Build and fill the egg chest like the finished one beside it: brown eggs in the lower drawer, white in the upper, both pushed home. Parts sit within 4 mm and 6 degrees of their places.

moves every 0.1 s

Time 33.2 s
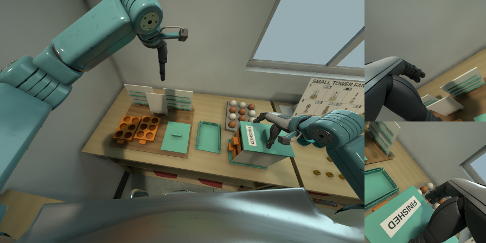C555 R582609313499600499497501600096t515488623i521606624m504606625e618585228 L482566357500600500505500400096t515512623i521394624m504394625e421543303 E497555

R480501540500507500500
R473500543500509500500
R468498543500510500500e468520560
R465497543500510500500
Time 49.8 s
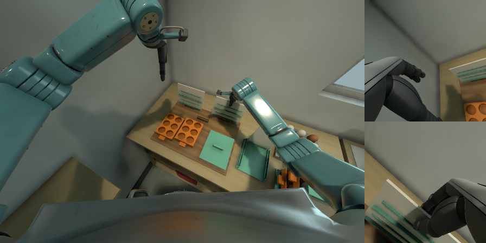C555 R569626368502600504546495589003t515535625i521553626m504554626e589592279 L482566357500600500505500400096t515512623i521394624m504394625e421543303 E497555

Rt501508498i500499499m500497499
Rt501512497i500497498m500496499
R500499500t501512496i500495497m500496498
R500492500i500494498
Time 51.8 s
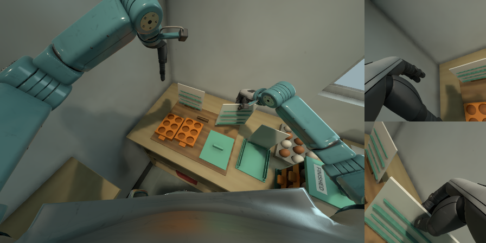C555 R574617352500600507489493599001t516538624i521554625m504553626e611585264 L482566357500600500505500400096t515512623i521394624m504394625e421543303 E497555

R509500472500478500500
R508500473500479500500
R508499474500480499500
R507498473499481499500
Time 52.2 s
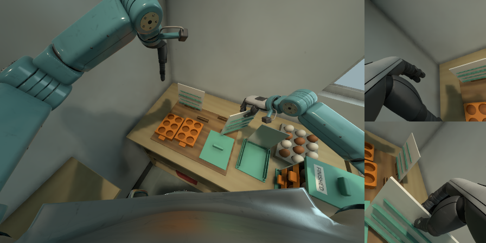C555 R577617340499600507460493591001t516538624i521554625m504553626e623575254 L482566357500600500505500400096t515512623i521394624m504394625e421543303 E497555

R507498472499480499500
R505497471499480500500
R503497469499480500500t500510497i499493497m501495497
R500497467500480501500
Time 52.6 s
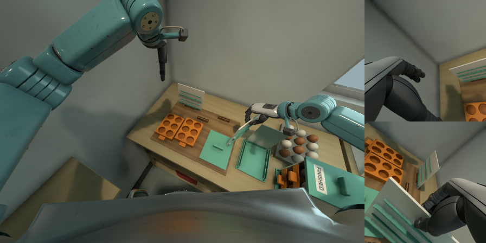C555 R578616328497600506435494575000t515538624i521554625m504553625e631561246 L482566357500600500505500400096t515512623i521394624m504394625e421543302 E497555

R497497466499481501500
R496498467499482501500
R498500468498483501500
R503502471498484501500e501449509 Le500500500
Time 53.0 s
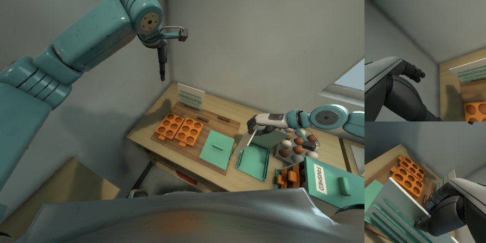C555 R577616315495600504419493559000t515538625i521554625m505553625e635540245 L482566357500600500505500400096t515512623i521394624m504394625e421543303 E497555

R508502476499486500500e498464505
R511502485500489500500e499483500
R510503493500492501500
R509504503
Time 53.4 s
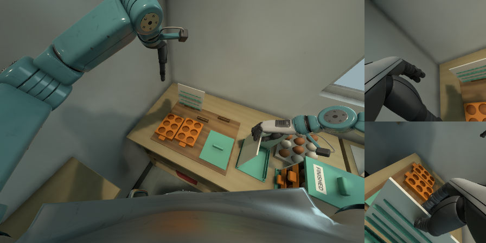C555 R581617308494600503410493544000t515538625i521554625m505553625e634532246 L482566357500600500505500400096t515512623i521394624m504394625e421544303 E497555

R508506509500498500500
R507506508
R505504504
R503501501
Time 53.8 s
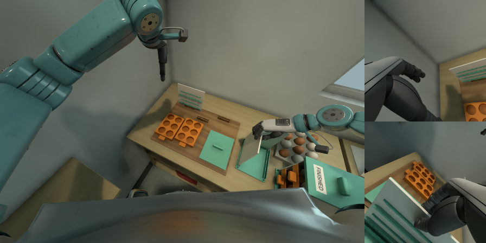C555 R584620311494600503410493543000t515538625i521554625m505553625e635538245 L482567357500600500505500400096t515512623i521394624m504394625e421544303 E497555

R501500500
hold
hold
R499500500500500499500
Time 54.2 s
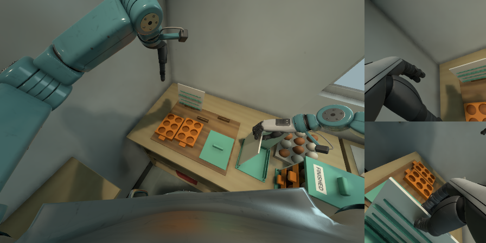C555 R584620311494600503410493543000t515538625i521554625m505553625e635538245 L482566357500600500505500400096t515512623i521394624m504394625e421544303 E497555

R499501501499500497500
R499503501499500496500
R499504501
R500504500
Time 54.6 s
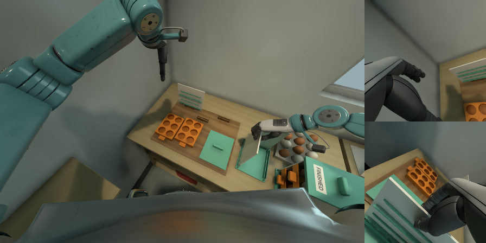C555 R584621311498600502410497543000t515538625i521554625m505553625e635542245 L482566357500600500505500400096t515512623i521394624m504394625e421544302 E497555

R500505500
R500506500
R501499500
hold
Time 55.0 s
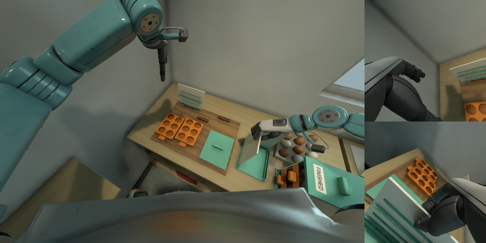C555 R584621312498600502410497543000t515538625i521553625m505553625e635543245 L482567357500600500505500400096t515512623i521394624m504394625e421544303 E497555

hold
Rt499511496i500495498m500497499
hold
hold
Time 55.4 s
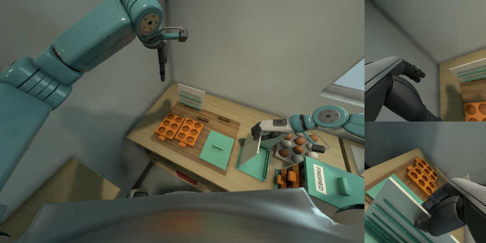C555 R584622311498600502410497543001t515538624i521554625m505553625e635543245 L482566357500600500505500400096t515512623i521394624m504394625e421544303 E497555

R500496500
R500493499
R499494499
R499497500t500510497i499494498m500495498
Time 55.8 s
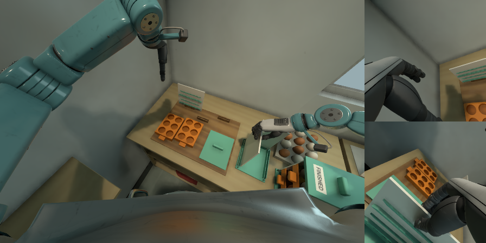C555 R584620311498600502410497543001t515538624i521554625m505554626e635540245 L482566357500600500505500400096t515512623i521394624m504394625e421544303 E497555

hold
hold
hold
R500500500500501500500
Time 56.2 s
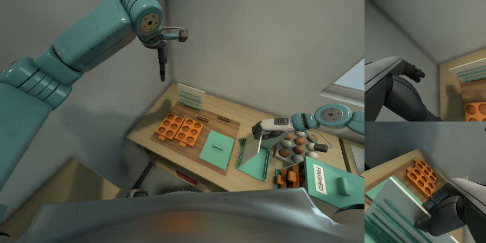C555 R584620311498600502410497543001t515538625i521554625m505553626e635540245 L482566357500600500505500400096t515512623i521394624m504394625e421544303 E497555

R500502499500503500500
R500503499500503500500
R500504499501502500500
R500505500
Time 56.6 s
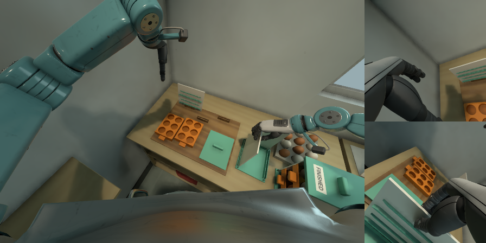C555 R584621311498600503411497546001t515538625i521553625m505553626e635539245 L482566357500600500505500400096t515512623i521394624m504394625e421544303 E497555

R500505500
R500505500
R500505500
R500505500
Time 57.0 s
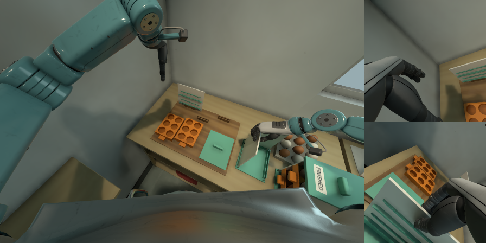C555 R584624311498600503411497546001t515538625i521553625m505553626e635542245 L482566357500600500505500400096t515512623i521394624m504394625e421544303 E497555

R500505500
R500504500
R500504500
R500503500
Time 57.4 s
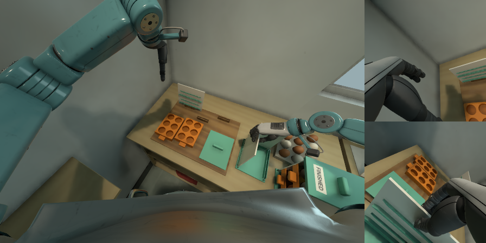C555 R584626311498600503411497546001t515538625i521553625m505553626e635545244 L482566357500600500505500400096t515512623i521394624m504394625e421544303 E497555

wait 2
Rt500506498i500497499m500498499
Rt500501500i500499500m500499500
Rt500499500i500501500m500501500
Rt500498500i500502500m500502500
R500500500499500500500t500498500i500503500m500503500
R500498500t500497500i500503500m500503500
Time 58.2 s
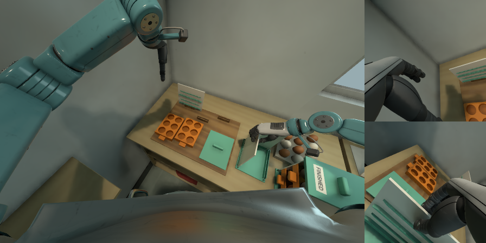C555 R584626311498600502411497546006t515535625i521556625m505556626e634545244 L482566357500600500505500400096t515512623i521394624m504394625e421544303 E497555

R500488500t500493500i500508500m500509500
R500477500t500492499i500510500m500511499
R500469500
R500465500t500497500
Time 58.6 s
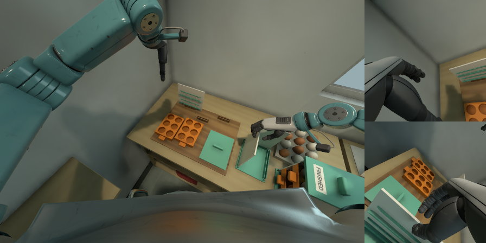C555 R584615311498600502411497546024t515527624i521566625m505566625e635534246 L482566357500600500505500400096t515512623i521394624m504394625e421544303 E497555

R500468500
R500474499
R500485499
R500495500
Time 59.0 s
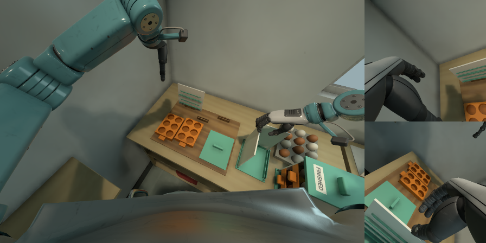C555 R584606311498600502411497546025t515527625i521567625m505567625e633523246 L482566357500600500505500400096t515512623i521394624m504394625e421544303 E497555

hold
hold
hold
B500500498
B499498490
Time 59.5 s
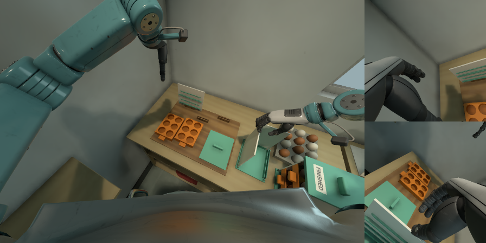C555 R584606311498600502411497546025t515527625i521567625m505567625e633523246 L482566357500600500505500400096t515512623i521394624m504394625e421544303 E497555

B497497480
B496495469
B495494459
B494492450
